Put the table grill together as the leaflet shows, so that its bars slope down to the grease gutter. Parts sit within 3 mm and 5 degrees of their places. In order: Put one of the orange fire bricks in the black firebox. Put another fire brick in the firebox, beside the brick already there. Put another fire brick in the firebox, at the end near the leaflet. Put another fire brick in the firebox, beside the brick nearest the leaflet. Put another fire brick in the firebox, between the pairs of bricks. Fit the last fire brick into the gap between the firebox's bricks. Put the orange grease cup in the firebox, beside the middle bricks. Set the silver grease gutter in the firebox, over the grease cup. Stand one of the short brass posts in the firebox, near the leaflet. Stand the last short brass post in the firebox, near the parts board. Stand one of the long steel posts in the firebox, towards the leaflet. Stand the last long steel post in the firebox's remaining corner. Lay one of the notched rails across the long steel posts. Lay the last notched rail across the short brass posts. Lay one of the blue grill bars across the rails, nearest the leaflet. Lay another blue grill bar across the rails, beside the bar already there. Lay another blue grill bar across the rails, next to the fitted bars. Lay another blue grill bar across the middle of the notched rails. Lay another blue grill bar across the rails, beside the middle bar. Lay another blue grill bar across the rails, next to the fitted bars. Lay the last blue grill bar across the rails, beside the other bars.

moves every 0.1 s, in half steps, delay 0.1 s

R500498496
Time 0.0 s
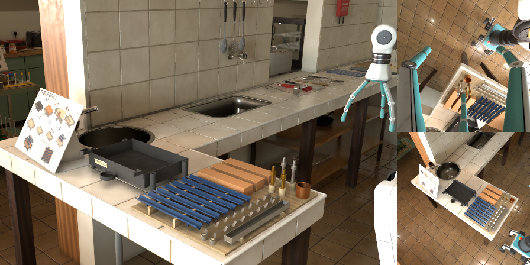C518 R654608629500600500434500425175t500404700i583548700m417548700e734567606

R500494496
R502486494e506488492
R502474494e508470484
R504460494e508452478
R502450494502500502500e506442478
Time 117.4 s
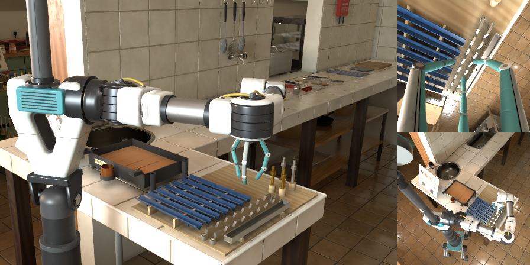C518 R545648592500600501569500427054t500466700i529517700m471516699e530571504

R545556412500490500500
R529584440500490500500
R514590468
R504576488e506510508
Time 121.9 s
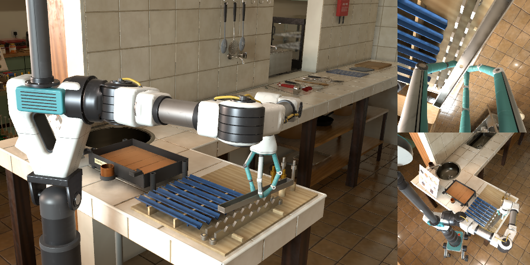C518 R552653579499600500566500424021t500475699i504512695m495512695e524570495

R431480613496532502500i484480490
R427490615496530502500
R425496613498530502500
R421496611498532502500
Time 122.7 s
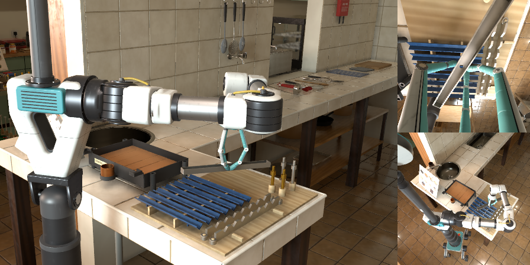C518 R528648617496600497533498406020t500475699i504512695m495512695e541574532

R399496589498534502500
R395496585498534502500
R389496579496536502500e497514614
R385496573496536502500
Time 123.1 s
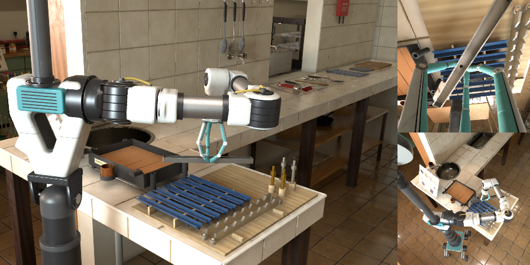C518 R513648632495600496516497401020t500475699i504512695m495512695e543578553

R379496563496536500500t500529491i484479490m517480490
R375496555496536500500
R372496545496536500500
R370496537496536502500
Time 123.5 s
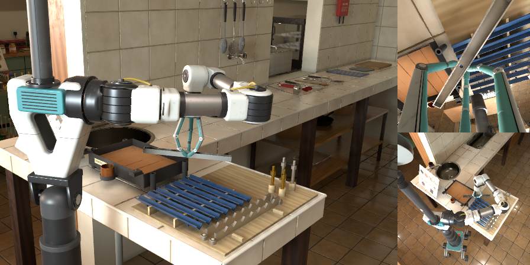C518 R491648646493600494492493401020t500475699i504511695m495511695e540580574

R368496525496534502500
R366498515496534502500e461508588
R364496509496532500500e457504588
R362496505496532500500e451506588
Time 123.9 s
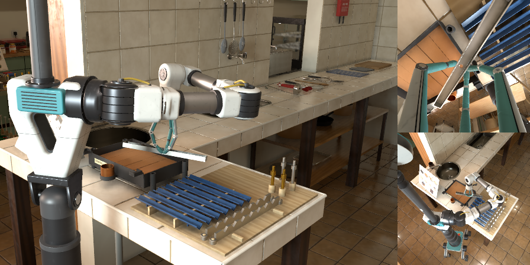C518 R471648651491599493474491404020t500475699i504511695m495511695e534583592

R362496503496532500500e443506589
R364498501496534502500e441508583
R364498501494534502500
R366496501494532502500
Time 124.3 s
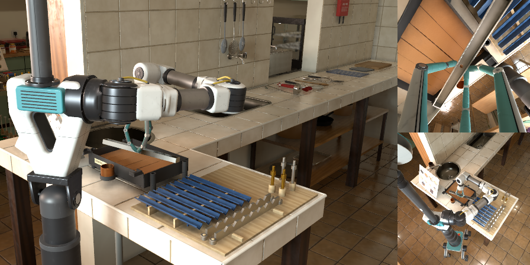C518 R448648653490599492456488411020t500475699i504511695m495511695e524583609

R376498501494528500500
R392502501496526500500
R422514499498520500500
R452524498
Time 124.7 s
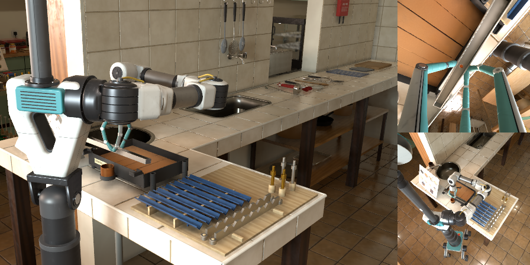C518 R423648653489599490438485423020t500475699i504511695m495511695e511585623

R478522498500506500500
R492512498i484478489
hold
hold
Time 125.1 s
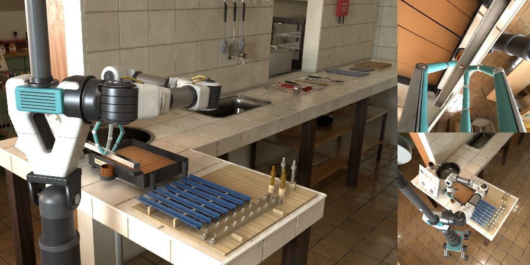C518 R417652653488599490434485426020t500474699i504511695m495511695e507587627

Rt500530490i483482490m517482490
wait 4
R496498496
hold
hold
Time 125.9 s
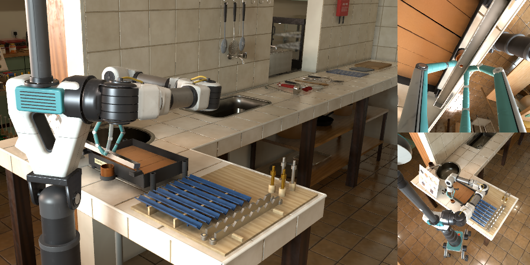C518 R417652653488599490434485426020t500475699i504511695m496511695e507587626

hold
hold
R498504494502500496500
R498510492506500494500
R498512490506500494500
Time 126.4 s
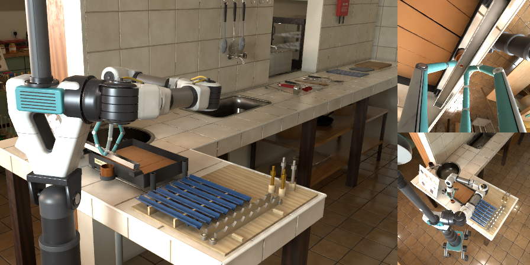C518 R417653653488599490434485426020t500475699i504511695m496511695e507587627

R498512494
R500508494500500498500
R502506496498500498500
R502504498498500496500
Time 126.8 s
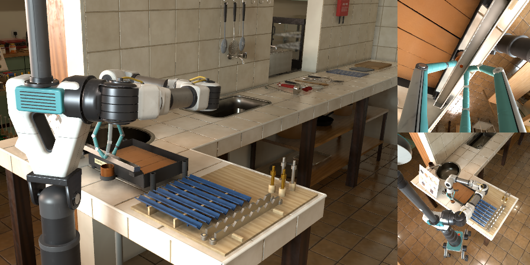C518 R417655652491599493434489426020t500475699i504511695m496511695e507587627

R500504500498500496500
R500504500502500494500
R498502498506500492500
R496504494514500486500
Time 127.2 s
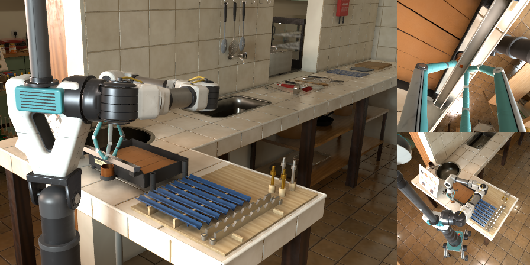C518 R418656652493599492433489426020t500475699i504512695m495512695e506588627

R492506492518500482500
R492508492516500484500
R492506492510500490500
hold
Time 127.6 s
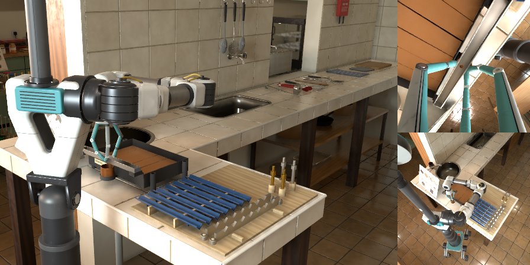C518 R417658652501600501433501426020t500475699i504511695m496511695e502585630

R496500496502500498500
hold
hold
hold
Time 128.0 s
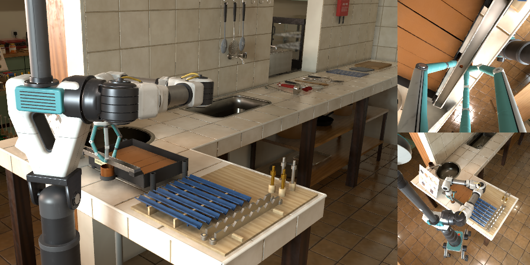C518 R417658652503600503433504426020t500475699i504511695m496511695e501585631

R498500498t500515496i491490496m509490496
Rt500501500i500500501m501500500
Rt500499500i501500500m499500500
Rt500499500i501500500m499500500
Rt500499499i502500499m498500499
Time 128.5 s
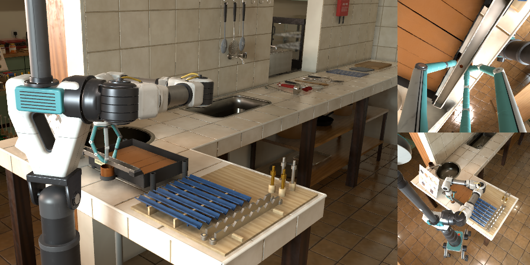C518 R417659652503600503433504426025t500472699i506513696m494513696e501585631

Rt500498500i502501500m498501500
Rt500491500i517505502m483505502
Ri521505503m480505503
Rt500495501i516503503m484503503
Rt500501501i507500502m493500502
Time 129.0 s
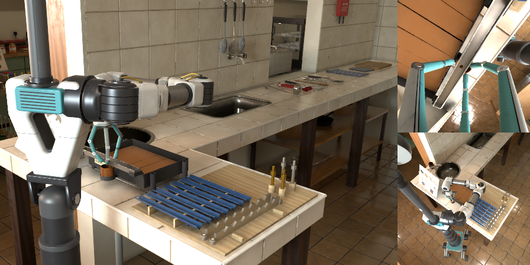C518 R417659652503600503433504426047t500464699i521517698m479517697e501585631

Rt500503500i503499501m497499501
hold
Rt500502500
hold
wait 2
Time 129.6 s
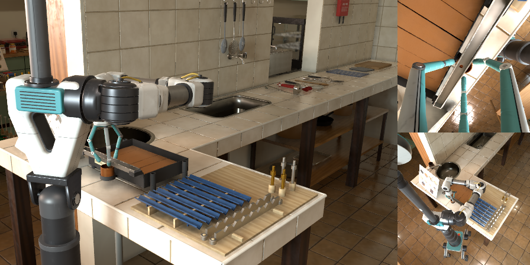C518 R417659652503600503433504426053t500467700i528517700m472517699e501585631

R498464498
R502428498500502500500
R518398498500506500500e522442488
R544394498500508500500t500503500i498498500m502499500
R578418499500510500500t500505500i496497500m504498500
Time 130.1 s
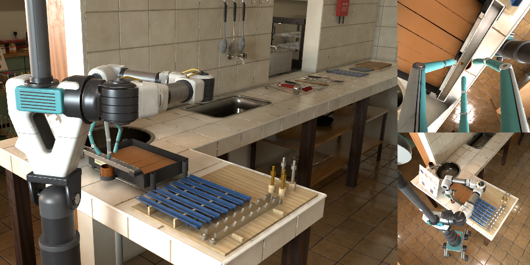C518 R418649652503600503432504427053t500467700i528517700m472517699e502580631

R608448499500510500500t500505500i496497500
R626476499500512500500t500505500i495498500m504498500
R632490501498512500500t500504500i496498500m504498500
R632496499498512500500t500504499i495498499m504497499
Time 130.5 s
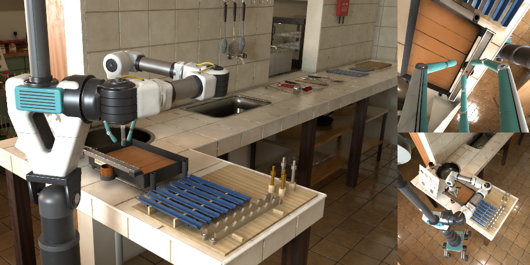C518 R435638652503600503428504431042t500473700i524513700m476514699e515575620

R632498499500510500500t500511497i487493496m512493497
R630498499500510500500t500499500i501500500m500499500
R630498499500512500500t500496501i504502501
R630498497500512500500m494503502
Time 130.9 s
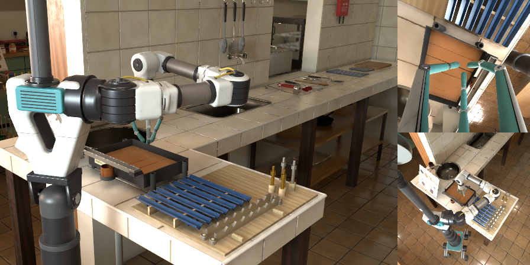C518 R459638652502600502423503436023t500481698i515509697m485509697e529576601

R632498497500512500500i502501501
R632498493500512500500e539496398
R632498493500512498500e531492408
R632496491500512498500
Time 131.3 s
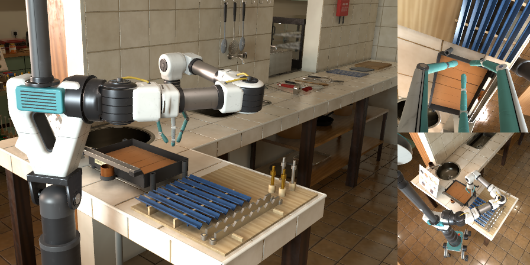C518 R482638652501600502419502442036t500475699i521512700m479512699e538576584

R632496491500512500500
R632496489500512500500
R630498487500512500500
R630498485500512498500
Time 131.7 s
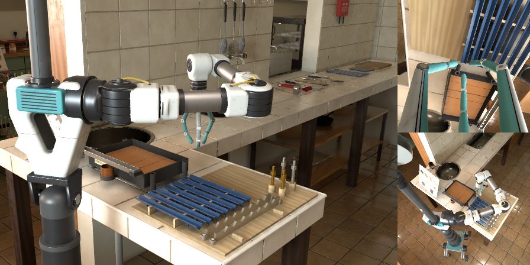C518 R503638651501600502415502447036t500475699i521512700m479512699e541576569

R630498483500514498500
R630498479500514500500
R630498477500514500500
R630496475500512500500
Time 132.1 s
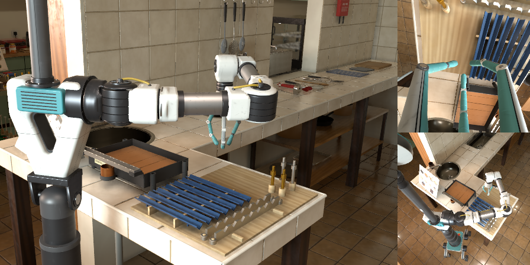C518 R529638648501600501411501454036t500475699i521512700m479512699e543576560

R630496475498512498500
R630496475498512498500
R626498475500512498500
R618504475500512500500
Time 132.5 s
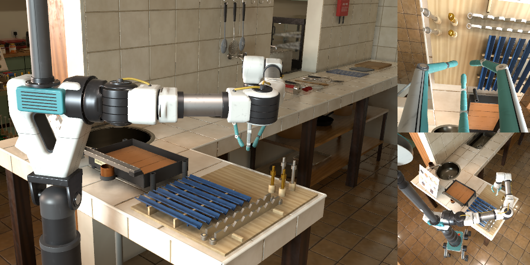C518 R552638644500600500408500461036t500475699i521512700m479512699e543576555

R602514477500512498500
R572530485
R540546492500506498500
R514554496e500506502
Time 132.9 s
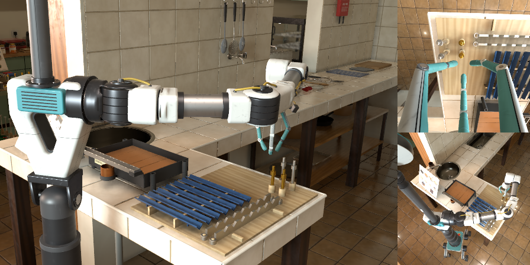C518 R571641640499600500405499468036t500475699i521512700m479512699e543576555

R502554496e502504498
R498536498
hold
hold
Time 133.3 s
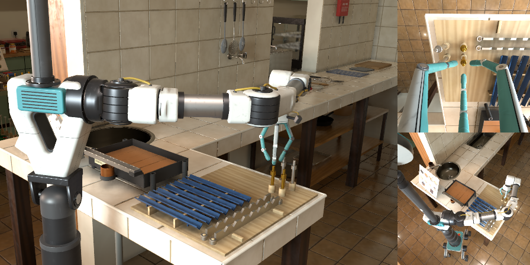C518 R573650639500600500405500469036t500475699i521512700m479512699e543577555

R496498498500502500500
hold
hold
hold
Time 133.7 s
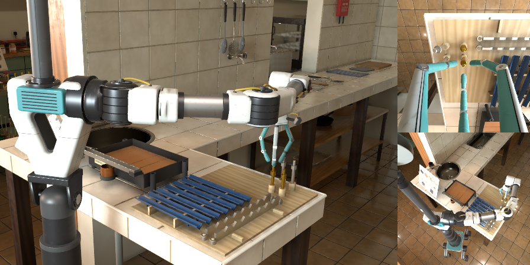C518 R573651639500600500405500469036t500475699i521512700m479512699e543577555

R496512500
R498528498
R498540498
R498540498
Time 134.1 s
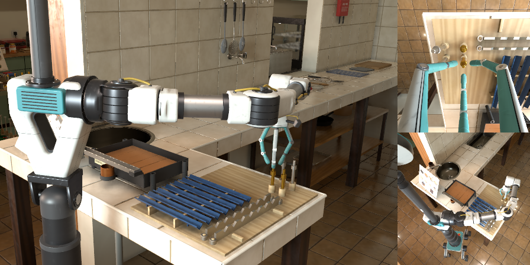C518 R573654639500600500405500470036t500475699i521512700m479512699e543578555

R496538498
R496534498
R496522498
hold
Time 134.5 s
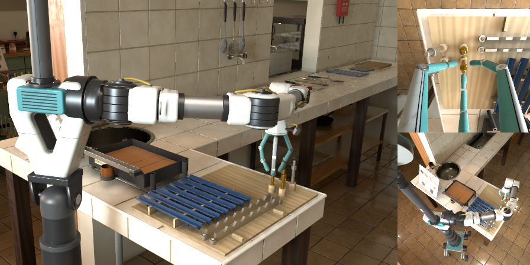C518 R573661639500600500405500470036t500475699i521512700m479512699e543579555

hold
Rt500502500i497499500m502499500
Rt500508500i492496500m507496500
Rt500511500i490494500m510494500
Rt500503500i495497499m505498499
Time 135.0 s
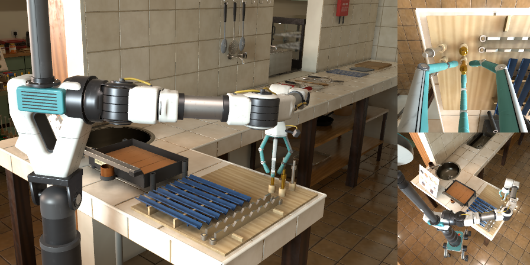C518 R573662639500600500405500470029t500479699i518511700m481510699e543580555

Rt500509497i488493495m512493496
Rt500516494i480489491m520489491
Rt500519493i477487490m523487490
hold
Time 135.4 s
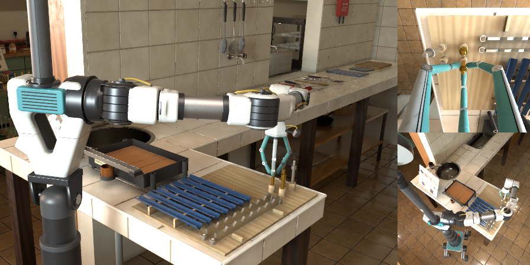C518 R573662639500600500405500470015t500485698i511507698m488507699e543580555

Rm522486490
Ri479487491
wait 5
R496494498
hold
hold
R496460498
